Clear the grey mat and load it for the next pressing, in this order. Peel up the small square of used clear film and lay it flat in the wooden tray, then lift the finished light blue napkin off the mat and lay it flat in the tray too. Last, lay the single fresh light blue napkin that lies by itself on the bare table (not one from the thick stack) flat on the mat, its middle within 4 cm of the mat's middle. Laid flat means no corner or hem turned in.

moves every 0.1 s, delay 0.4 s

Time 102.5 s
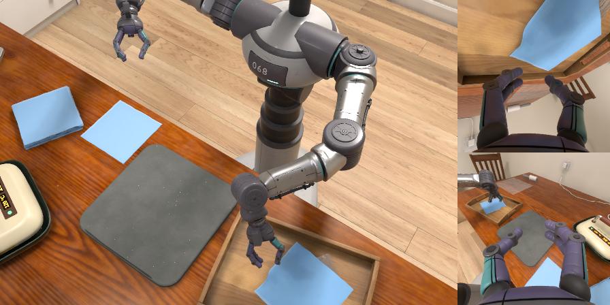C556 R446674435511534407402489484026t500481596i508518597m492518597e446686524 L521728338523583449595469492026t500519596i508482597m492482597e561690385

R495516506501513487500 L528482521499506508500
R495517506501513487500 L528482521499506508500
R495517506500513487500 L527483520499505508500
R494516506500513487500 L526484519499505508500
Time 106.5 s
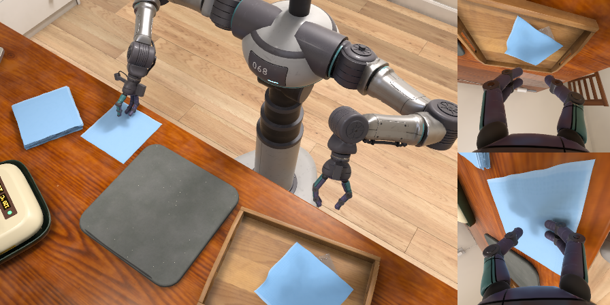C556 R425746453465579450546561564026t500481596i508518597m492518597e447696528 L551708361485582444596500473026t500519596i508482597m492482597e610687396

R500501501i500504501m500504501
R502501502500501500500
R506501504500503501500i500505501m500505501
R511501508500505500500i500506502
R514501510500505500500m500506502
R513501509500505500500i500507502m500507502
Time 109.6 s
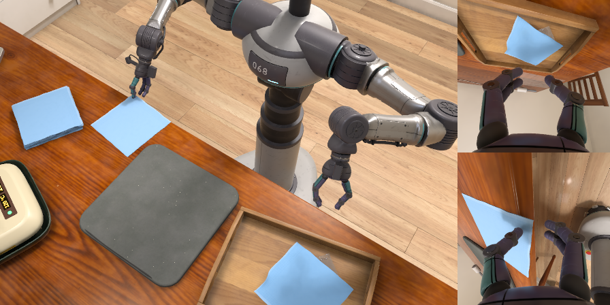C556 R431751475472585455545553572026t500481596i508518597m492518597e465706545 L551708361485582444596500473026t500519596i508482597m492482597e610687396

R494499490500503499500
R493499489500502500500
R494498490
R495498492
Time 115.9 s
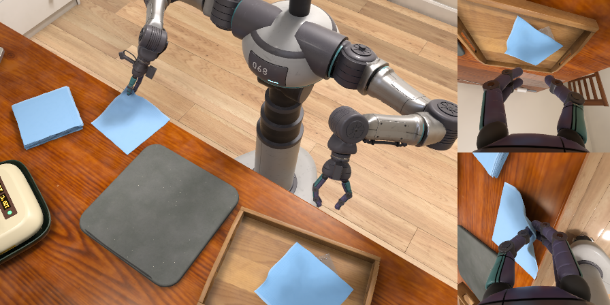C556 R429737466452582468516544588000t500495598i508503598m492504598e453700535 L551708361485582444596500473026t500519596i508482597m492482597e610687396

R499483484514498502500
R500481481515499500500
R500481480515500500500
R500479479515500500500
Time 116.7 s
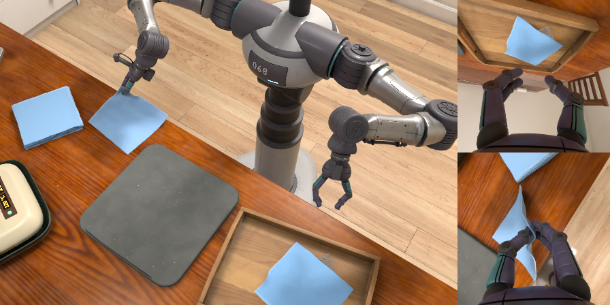C556 R429725456444582490501512599000t500495598i508503598m492504598e442685514 L551708361485582444596500473026t500519596i508482597m492482597e610687396

R504458470504493500500
R506456477500491500500
R508457485497489500500
R509461491496489500500e510481502
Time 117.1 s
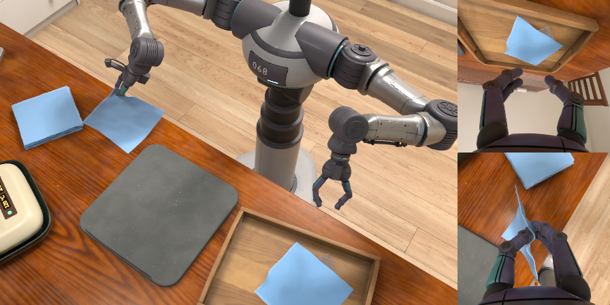C556 R428713444444583507500491600000t500495598i508503598m492504598e442674496 L551708361485582444596500473026t500519596i508482597m492482597e610687396

R508469494497491500500
R506479497498494500500
R503491499
R500498500
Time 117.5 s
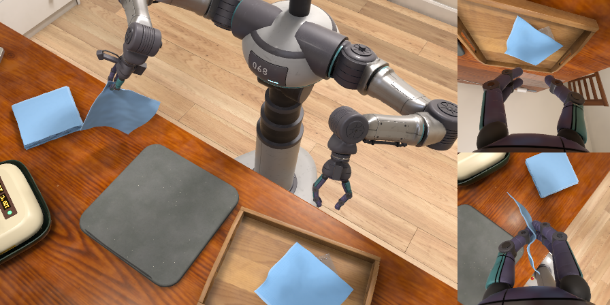C556 R431694433444583501486490599000t500496598i508503598m492504598e447665488 L551708361485582444596500473026t500519596i508482597m492482597e610687396

hold
hold
hold
hold
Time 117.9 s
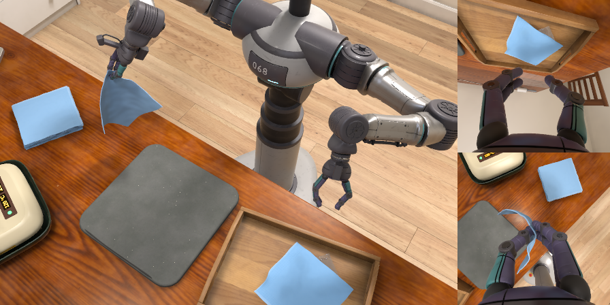C556 R434685432444583493477493597000t500496598i508503598m492504598e449660489 L551708361485582444596500473026t500519596i508482597m492482597e610687396

hold
hold
hold
hold
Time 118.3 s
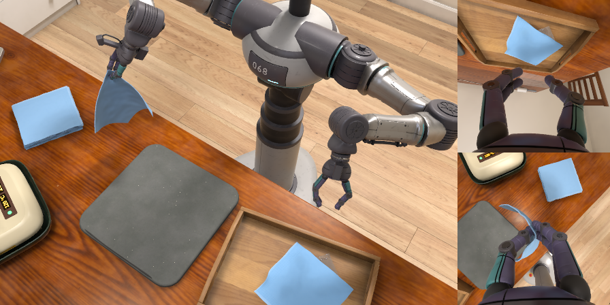C556 R433685431444583493477493597000t500496598i508503598m492504598e449660489 L551708361485582444596500473026t500519596i508482597m492482597e610687396

hold
hold
hold
hold
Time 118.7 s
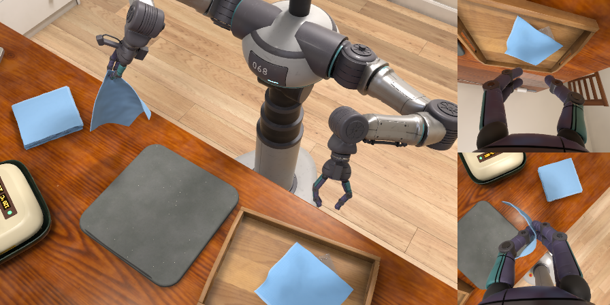C556 R433685431444583493477493597000t500496598i508503598m492504598e449660489 L551708361485582444596500473026t500519596i508482597m492482597e610687396

hold
hold
hold
hold
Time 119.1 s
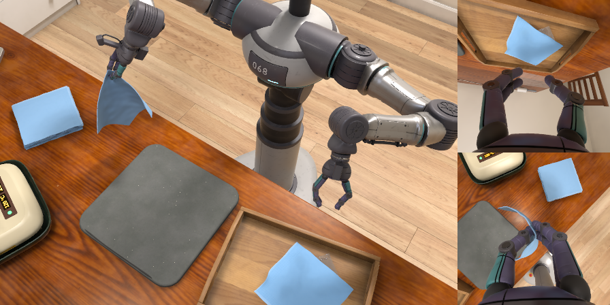C556 R433685431444583493477493597000t500496598i508503598m492504598e449660489 L551708361485582444596500473026t500519596i508482597m492482597e610687396

hold
hold
hold
hold
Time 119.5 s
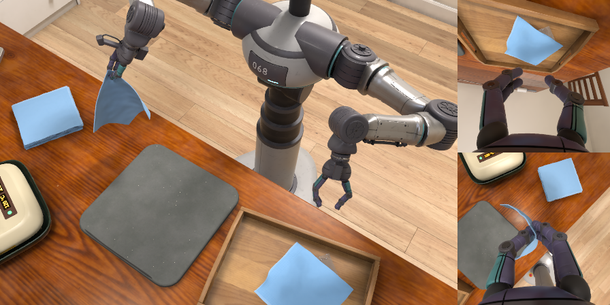C556 R433685431444583493477493597000t500496598i508503598m492504598e449660489 L551708361485582444596500473026t500519596i508482597m492482597e610687396

hold
hold
hold
hold
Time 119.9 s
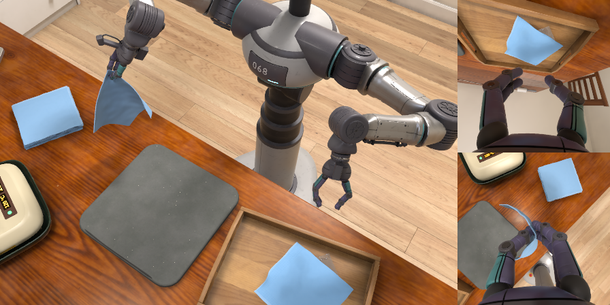C556 R433685431444583493477493597000t500496598i508503598m492504598e449660489 L551708361485582444596500473026t500519596i508482597m492482597e610687396

hold
hold
hold
hold
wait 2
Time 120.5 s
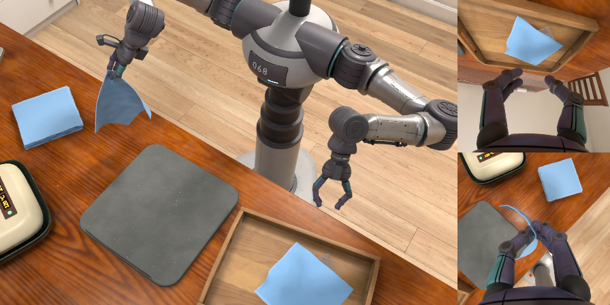C556 R433685431444583493477493597000t500496598i508503598m492504598e449660489 L551708361485582444596500473026t500519596i508482597m492482597e610687396

R506500494500497499500
R512500487499494499500
R517501482499492500500
R520501478499490499500
R524501474499488499500
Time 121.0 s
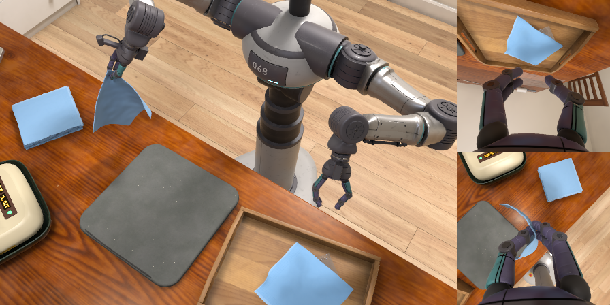C556 R433685431444583493477493597000t500496598i508503598m492504598e449660489 L551708361485582444596500473026t500519596i508482597m492482597e610687396

R527502471498486499500
R529502467498485498500
R531501465498484498500
R532501465498484499500
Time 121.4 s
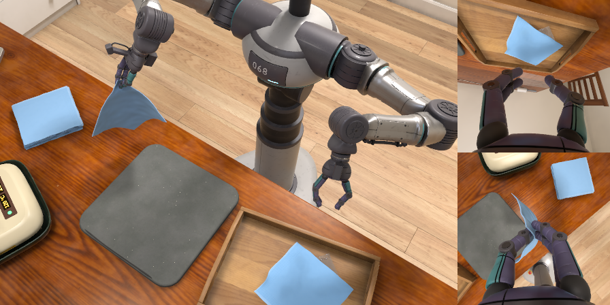C556 R440685424447583485466495594000t500496598i508503598m492504598e451659483 L551708361485582444596500473026t500519596i508482597m492482597e610687396

R532502465498484499500
R532502464498484498500
R532502464498484498500
R531502465498484499500
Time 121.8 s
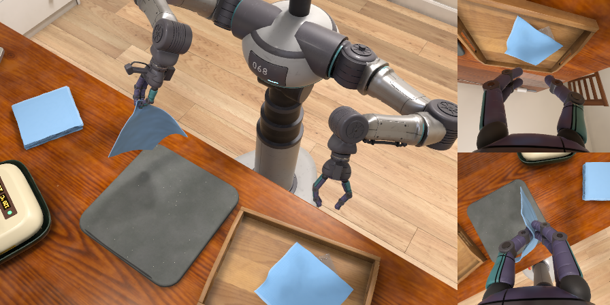C556 R453686409453584472445498584000t500496598i508503598m492504598e456658473 L551708361485582444596500473026t500519596i508482597m492482597e610687396

R530501467498484499500
R528501470499486499500
R524501473499488499500
R520502477498490499500
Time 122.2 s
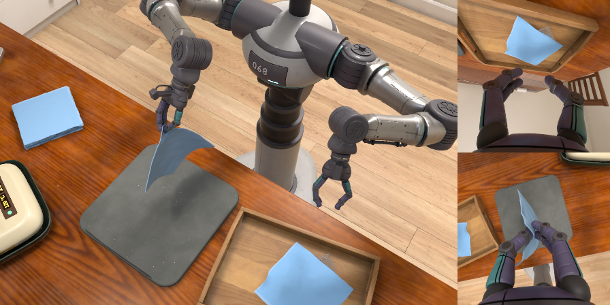C556 R468687393464584459426501568000t500496598i508503598m492504598e463659462 L551708361485582444596500473026t500519596i508482597m492482597e610687396

R517501481498491499500
R513500485499493499500
R509500489500495499500
R505500495
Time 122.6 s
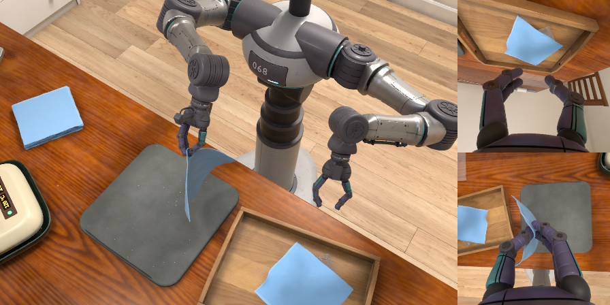C556 R480688379475584451414503550000t500496598i508503598m492504598e473663451 L551708361485582444596500473026t500519596i508482597m492482597e610687396

R502500499
hold
hold
hold
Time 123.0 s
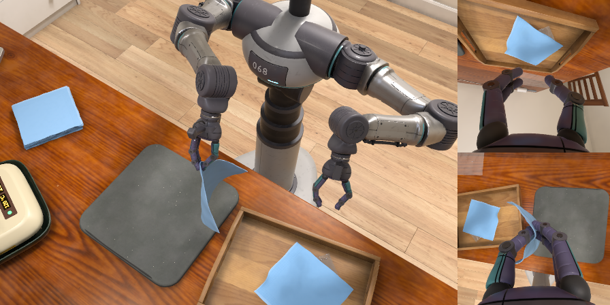C556 R486688372482583448409506540000t500496598i508503598m492504598e480666446 L551708361485582444596500473026t500519596i508482597m492482597e610687396

hold
hold
hold
hold
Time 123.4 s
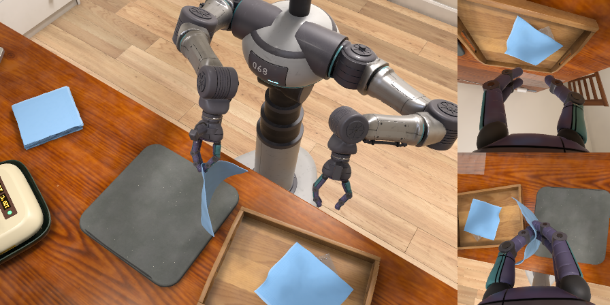C556 R487689371482583447408506540000t500496598i508503598m492504598e481666446 L551708361485582444596500473026t500519596i508482597m492482597e610687396

hold
hold
hold
hold
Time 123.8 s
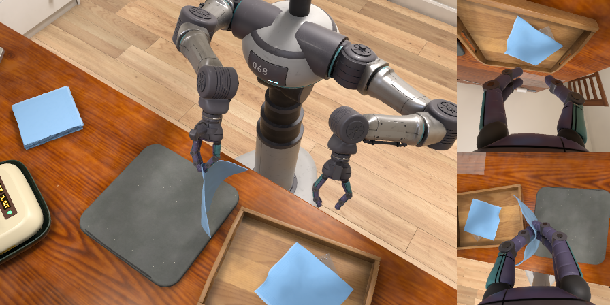C556 R487688371482583447408506540000t500496598i508503598m492504598e481666446 L551708361485582444596500473026t500519596i508482597m492482597e610687396

hold
hold
hold
hold
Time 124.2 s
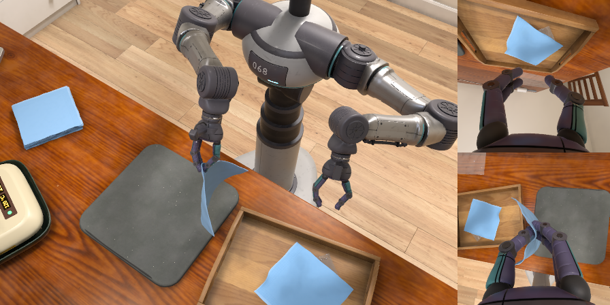C556 R487688371482583447408506540000t500496598i508503598m492504598e481666446 L551708361485582444596500473026t500519596i508482597m492482597e610687396

R498509501499497501500
R495518502499494501500
R491521503500495500500
R487520504500497500500
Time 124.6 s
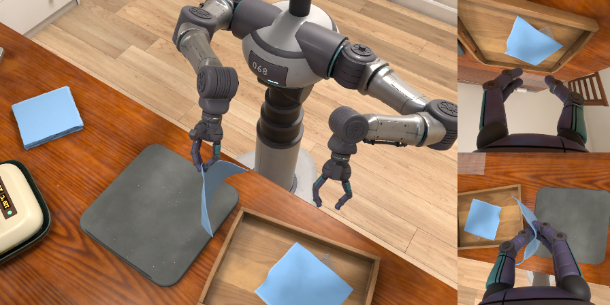C556 R487688371482583447408506540000t500496598i508503598m492504598e481666446 L551708361485582444596500473026t500519596i508482597m492482597e610687396

R482517506
R478515507499500499500
R477516507499500497500
R476518507499500497500
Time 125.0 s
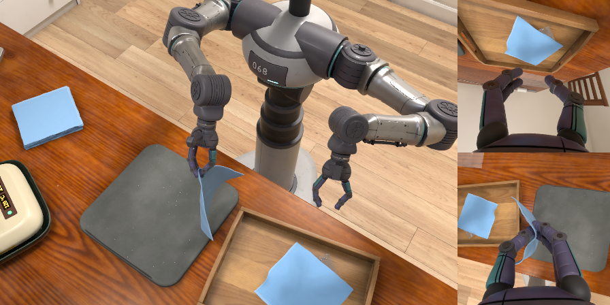C556 R484696372485583446406505534000t500496598i508503598m492504598e475668448 L551708361485582444596500473026t500519596i508482597m492482597e610687396

R476521507499500497500
R477522507499500496500
R476522507498500494500
R476522507497500493500
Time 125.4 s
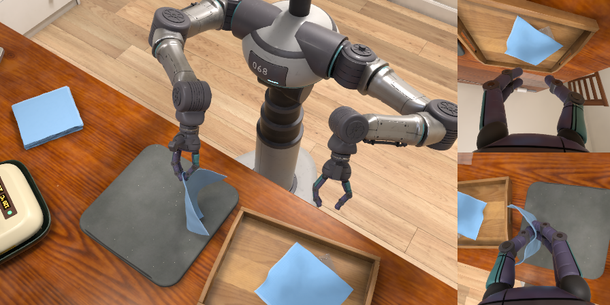C556 R474703375488582445406508533000t500496598i508503598m492504598e466672452 L551708361485582444596500473026t500519596i508482597m492482597e610687396

R476522507497499492500
R477522507497499491500
R478521507497500492500
R479521506498500493500
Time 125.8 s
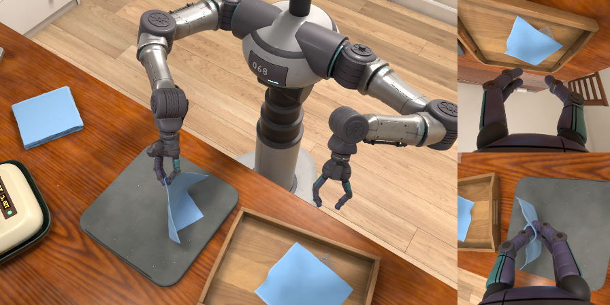C556 R464713378494582443407516533000t500496598i508503598m492504598e457678457 L551708361485582444596500473026t500519596i508482597m492482597e610687396

R479520506498499494500
R480520506498499495500
R481519506498499496500
R482518506499499496500
